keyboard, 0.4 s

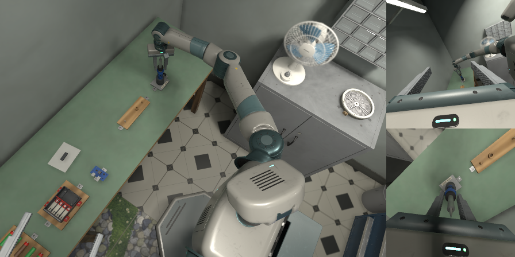R -31 1142 864, -1 100 1, -98 0 -19, 41. L -183 563 17, 25 7 97, 91 32 -26, 128. Base. Camera 2094, 12 91 40, 99 -13 0

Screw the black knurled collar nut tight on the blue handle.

R> q30
